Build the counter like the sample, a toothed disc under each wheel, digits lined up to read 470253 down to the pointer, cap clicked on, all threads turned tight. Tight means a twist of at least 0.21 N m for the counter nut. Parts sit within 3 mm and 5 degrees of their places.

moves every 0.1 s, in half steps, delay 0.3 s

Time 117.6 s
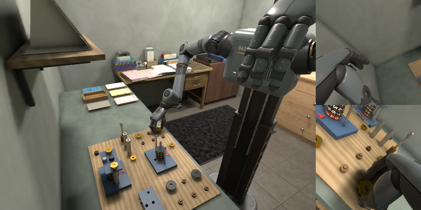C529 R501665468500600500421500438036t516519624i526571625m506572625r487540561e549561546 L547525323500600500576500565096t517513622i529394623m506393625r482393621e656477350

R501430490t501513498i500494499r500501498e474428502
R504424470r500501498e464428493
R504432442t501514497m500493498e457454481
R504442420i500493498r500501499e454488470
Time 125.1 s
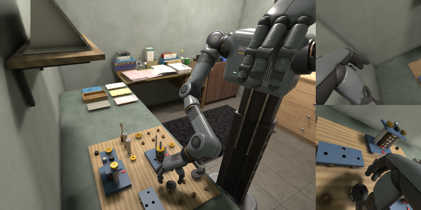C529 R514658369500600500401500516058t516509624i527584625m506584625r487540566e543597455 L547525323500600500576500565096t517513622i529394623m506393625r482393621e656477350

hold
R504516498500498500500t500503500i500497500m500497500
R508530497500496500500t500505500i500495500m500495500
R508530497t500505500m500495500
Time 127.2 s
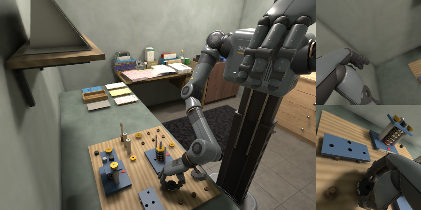C529 R515665369500600500401500514038t517519624i526573625m506574625r487540561e545598454 L547525323500600500576500565096t517513622i529394623m506393625r482393621e656477350

R500448502e481494509
R500426502
R495414514500494500500i500494499m500493498r500501499
R489414533500484498500
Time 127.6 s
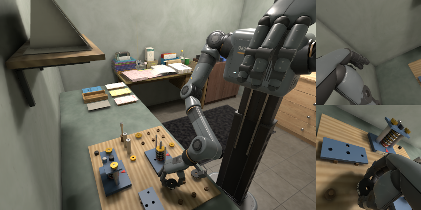C529 R515660368500600500401500514038t517519624i526573625m506573625r487540559e544598455 L547525323500600500576500565096t517513622i529394623m506393625r482393621e656477350

R481426559502474500500
R476438580500466500500r500501499e452490605 L498498504
R471450596500460500500
R468460604502454500500
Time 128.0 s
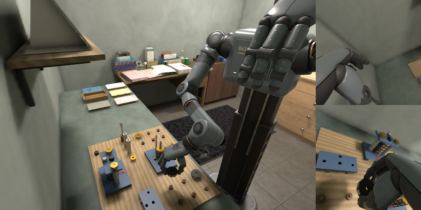C529 R514643372500600499400500508038t516519624i526573625m506573625r487542557e538597461 L547525323500600500576500565096t517513622i529394623m506393625r482393621e656477350

R470468604502452500500
R472472600500454500500e479440645 L504500498
R480488577500464500500 L504500498
R491514537500482500500
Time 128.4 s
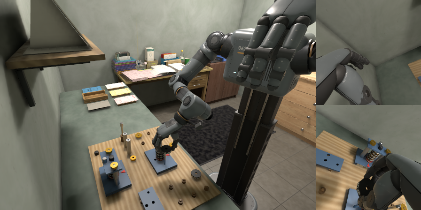C529 R508631391500600500402500479038t516519624i526573625m506573625r486543557e529593487 L546525323500600500576500565096t517513622i529394623m506393625r482393621e656477350

R497524510
R498514500502500500500
hold
hold
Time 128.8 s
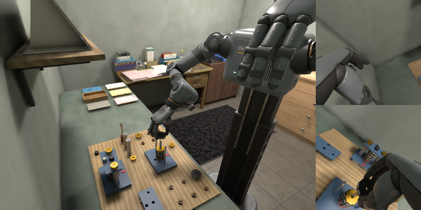C529 R504629407500600499411500455038t516519624i526573625m506573625r486543557e527584510 L547525324500600500576500565096t517513622i529394623m506393625r482393621e656477350

hold
hold
hold
R498500502
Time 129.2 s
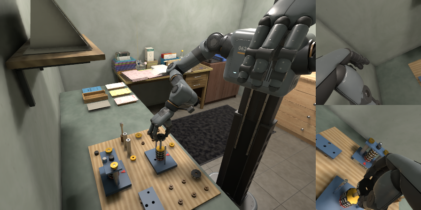C529 R504631407500600500411500454038t516519624i526573625m506573625r486543557e527584510 L547525323500600500576500565096t517513622i529394623m506393625r482393621e656477350

hold
hold
L500500502
hold
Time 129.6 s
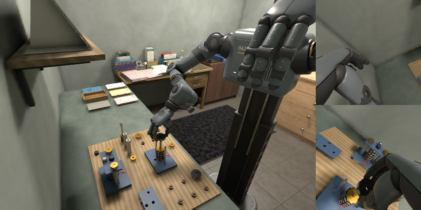C529 R504631408500600500411500454038t516519624i526573625m506573625r486543557e527584510 L547525323500600500576500565096t517513622i529394623m506393625r482393621e656477350

R500502500500498500500 L500500500
R500510498500494500500
R502520498500490500500
R502520498498492500500
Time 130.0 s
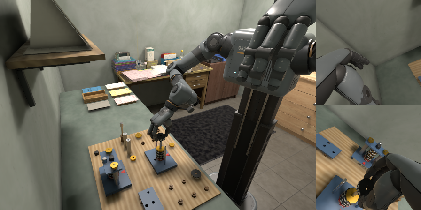C529 R504631408500600500411500454038t516519624i526573625m506573625r486543557e527584510 L547525323500600500576500565096t517513622i529394623m506393625r482393621e656477350

R500516500
R500514500
R500516500
R500524500
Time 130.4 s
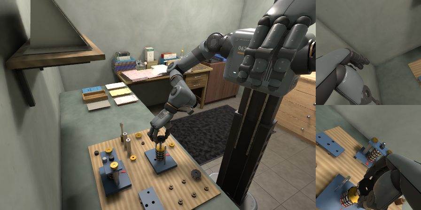C529 R504635407500600500414500450038t516519624i526573625m506573625r486543557e528584511 L547525323500600500576500565096t517513622i529394623m506393625r482393621e656477350

R500534500
R500538500
R500536500
R500526500
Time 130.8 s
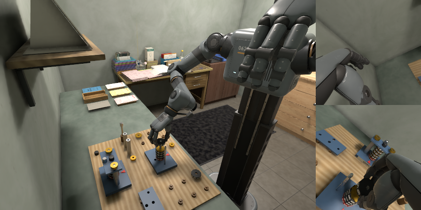C529 R504639407500600500414500450038t517519624i526573625m506573625r486543557e529585511 L547525323500600500576500565096t517513622i529394623m506393625r482393621e656477350

R500516500
R500508500
hold
hold
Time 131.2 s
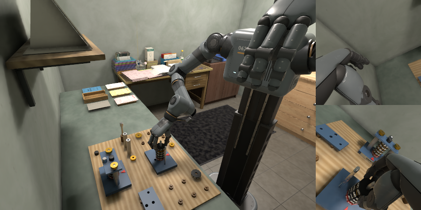C529 R504646407500600500414500450038t517519624i526573625m506573625r486543557e531587510 L547525323500600500576500565096t517513622i529394623m506393625r482393621e656477350

Rt500510498i500496499m500495499
Rt500504500i500498500m500498500
R500498500t500499500i500501500m500501500
Rt500499500i500501500m500501500e494494500
Rt500498500i500502500m500502500
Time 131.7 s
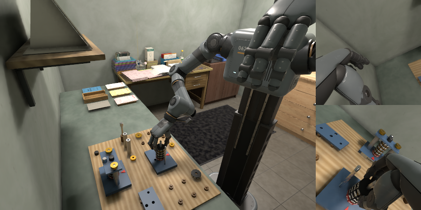C529 R504647407500600499414500450038t516518624i526573625m506573625r486543557e531588510 L547525323500600500576500565096t517513622i529394623m506393625r482393621e656477350

Rt500498500i500503500m500502500
Rt500495500i501506500m500506500r500499502
Rt500493500i501508500m500508500r500499505
Rt501495500r500499505
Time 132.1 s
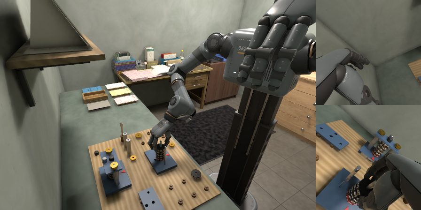C529 R504647407500600499414500450042t516516624i526574625m506575625r486543557e530587510 L547525323500600500576500565096t517513622i529394623m506393625r482393621e656477350

Rr500499506
Rr500499505
Rr500499504
hold
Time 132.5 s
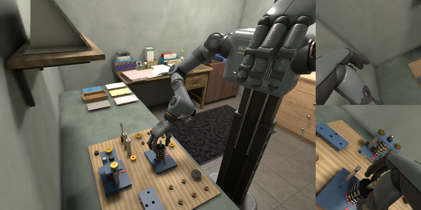C529 R504647407500600499414500450055t516510624i527582625m506582625r487541561e530587510 L547525323500600500576500565096t517513622i529394623m506393625r482393621e656477350

Rr500500501
R502498500r500500501
hold
R500496500
R500480502
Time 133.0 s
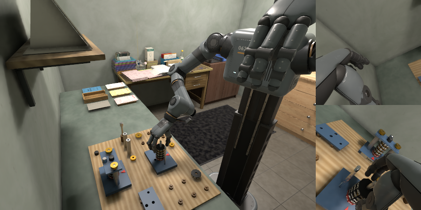C529 R503647407500600499414500450057t517510624i527583625m506583625r487540566e530587510 L547525323500600500576500565096t517513622i529394623m506393625r482393621e656477350

R500460502
R500438500
R496426506
R475460536502496500500
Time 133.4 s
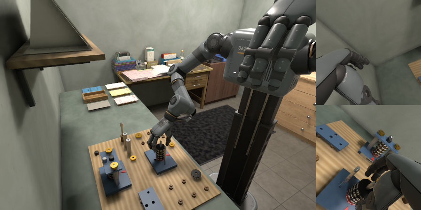C529 R504645407500600499414500450057t517510624i527583625m506584625r487540567e530587511 L547525323500600500576500565096t517513622i529394623m506393625r482393621e656477350

R455504567502494500500e499448562
R443532584500494500500e507442571
R439542590500494500500
R439546588500494500500
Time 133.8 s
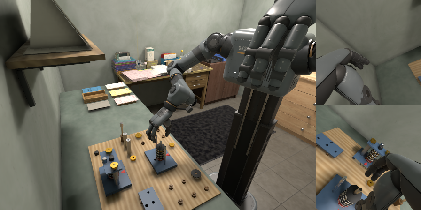C529 R501633410500600500414500449057t517510624i527583625m506584625r487540567e528581514 L547525323500600500576500565096t517513622i529394623m506393625r482393621e656477350

R439544584500494500500
R441544584500492500500
R441546584500492500500
R444548582500494500500e505476516
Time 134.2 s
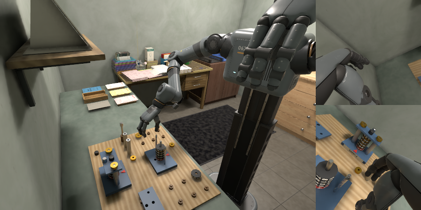C529 R489641429500600500417500445057t517510624i527583625m506584625r487540567e530570528 L546525324500600500576500565096t517513622i529394623m506393625r482393621e656477350

R450550572500496502500e503488508
R469546544e504508500
R489538515e506524494
R500522500500500500500e504520494
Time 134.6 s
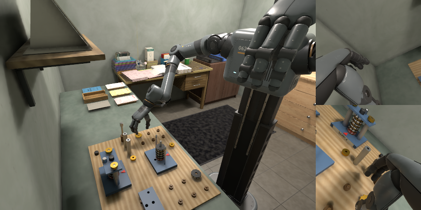C529 R476651448501600500420500440057t517510624i527583625m506584625r487540567e532563534 L547525323500600500576500565096t517513622i529394623m506393625r482393621e656477350

R502506498e502508498
Re500502500
hold
R500502500t500502500i500497500m500497500
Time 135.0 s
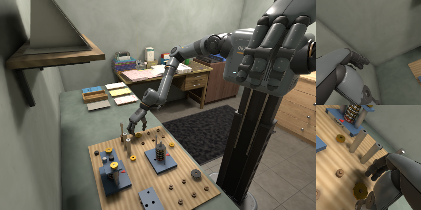C529 R472659454500600500421500439057t517510624i527583625m506584625r487540567e533565534 L546525323500600500576500565096t517513622i529394623m506393625r482393621e656477350

R500514500500498500500t500505500i500495500m500494500
R500528500500496500500
R500530500t500504500i500495500m500494500
R500524500t500504500i500495500m500494500
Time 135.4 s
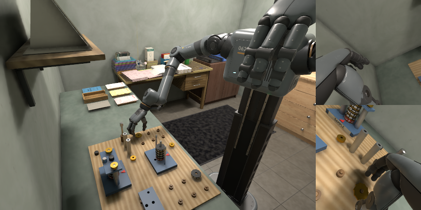C529 R472659453500600500420500439056t517510624i527583625m506583625r487540567e533566534 L547525323500600500576500565096t517513622i529394623m506393625r482393621e656477350

Rt500504500i500495500m500494500
R500504500t500504500i500495500m500494500
Rt500504500i500495500m500494500
Rt499500500i500495500m500499500
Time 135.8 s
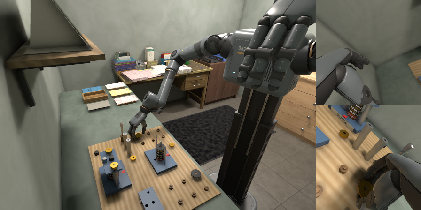C529 R472665454500600500422500438044t517515624i526576625m506576625r487540567e534570532 L547525323500600500576500565096t517513622i529394623m506393625r482393621e656477350

Ri499495500m500500499
Rt500505499i500499499m500496498
Rt501511498i500497499m500493498r500500498
Rt501512498r500500497
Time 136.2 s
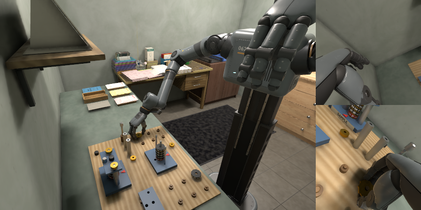C529 R472665453500600500422500438038t517517624i526571625m506571626r487540567e534570532 L547525323500600500576500565096t517513622i529394623m506393625r482393621e656477350

Rt501510499i500496500
Ri500496499r500500497
R500498500i500495499m500493498r500500497
R500494500t500510498
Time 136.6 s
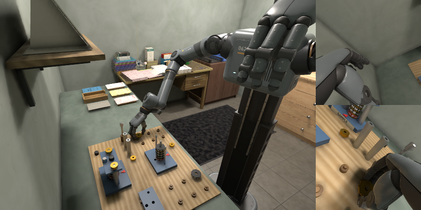C529 R472665453500600500422500438036t517518624i526571625m506571625r487540565e534570532 L547525323500600500576500565096t517513622i529394623m506393625r482393621e656477350

R500486502r500500497
R500472502t501511498
R502458498r500500497
R511438485r500501498
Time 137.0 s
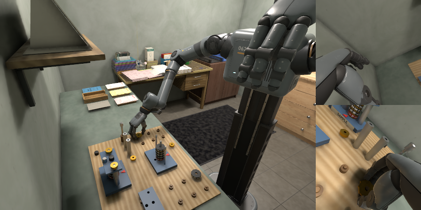C529 R472665453500600500422500438036t517518624i526570625m506571625r487540561e534570532 L547525323500600500576500565096t517513622i529394623m506393625r482393621e656477350

R522424470t501512498m500493498r500501498
R538426447t501513498i500495499
R550438428i500494499m500492498r500501499
R556446420
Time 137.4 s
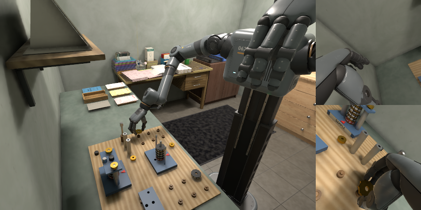C529 R473656453500600500421500438035t517518623i526570625m506571625r487541558e533563534 L546525323500600500576500565096t517513622i529394623m506393625r482393621e656477350

R559446416r500501499e482516475
R559448416r500501499
R559448416
R558448418
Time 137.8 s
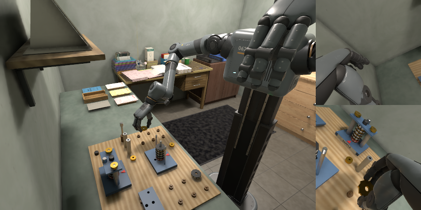C529 R482642438500600500421500438035t517518623i526570625m506570625r487542557e530561533 L547525323500600500576500565096t517513622i529394623m506393625r482393621e656477350

R556452420
R550474428
R543500439
R525520466e497528466
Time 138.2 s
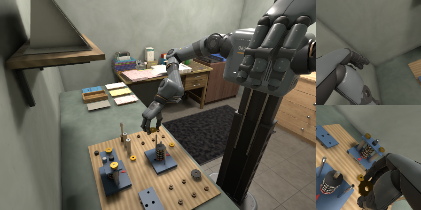C529 R495631420500600500421500438035t517518624i526570625m506570625r486543556e526568525 L547525323500600500576500565096t517513622i529394623m506393625r482393621e656477350

R509530491
R500522502
hold
hold
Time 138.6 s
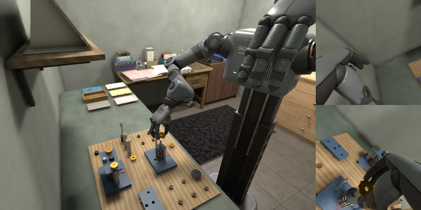C529 R504629407500600500422500438035t517518624i526570625m506570625r486543556e524577514 L547526323500600500576500565096t517513622i529394623m506393625r482393621e656477350

hold
hold
hold
R496510500
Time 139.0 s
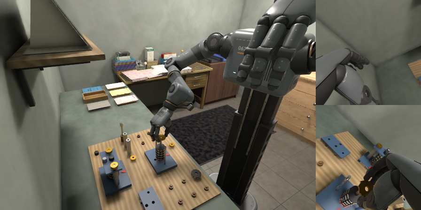C529 R504632407500600500422500438035t517518624i526570625m506570625r486543556e525578514 L547525323500600500576500565096t517513622i529394623m506393625r482393621e656477350

R496520498
R498520498
R500514500
R500514500
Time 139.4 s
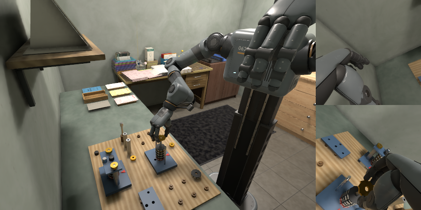C529 R504633407500600500422500438035t517518624i526570625m506570625r486543556e525578514 L547525323500600500576500565096t517513622i529394623m506393625r482393621e656477350

R500516500
R500524500
R500530500
R500526500
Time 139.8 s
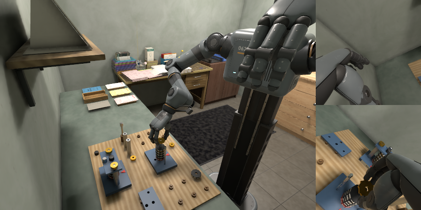C529 R503637407500600500422500438035t517518624i526570625m506570625r486543556e526580513 L547525323500600500576500565096t517513622i529394623m506393625r482393621e656477350

R500516500
R502508500
hold
hold
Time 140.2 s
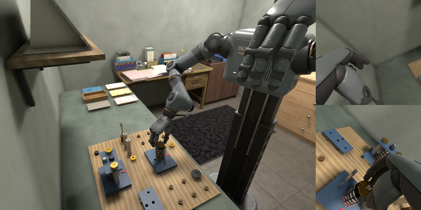C529 R503642407500600500422500438035t517518624i526570625m506570625r486543556e527582513 L547525323500600500576500565096t517513622i529394623m506393625r482393621e656477350

hold
Rt500507499i500497499m500496499
R500498500t501500500i500499500m500499500
Rt500499500i500501500m500501500
Rt500499500i500502500m500502500
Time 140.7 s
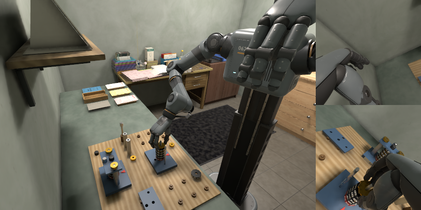C529 R503643407500600500422500438035t517518624i526570625m506570625r486543556e527583512 L547525323500600500576500565096t517513622i529394623m506393625r482393621e656477350

Rt500498500i500503500m500503500
Rt500498500i500503500m500503500
Rt500492500i501509500m500510499r500499504
Ri501511500m500511499r500499505
